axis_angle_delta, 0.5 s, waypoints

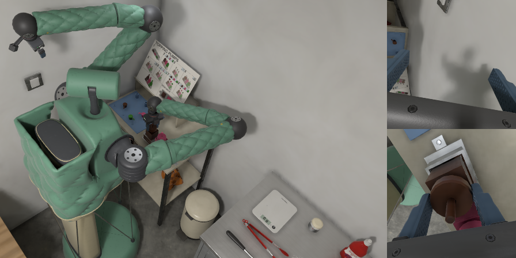R 473 81 123, 0 0 -100, 98 -21 -1, 54. L 8 363 749, 23 51 -83, -12 86 50, 110. Base. Camera -418 -879 1713, 52 38 -76, 72 -68 15

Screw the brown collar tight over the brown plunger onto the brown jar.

right position: 0.1 0.0 0.0; rotation: -0.01 0.00 -1.00 36.3; gripper: 4.8
left position: 0.0 0.0 0.0
base: 0.0 0.0 0.0
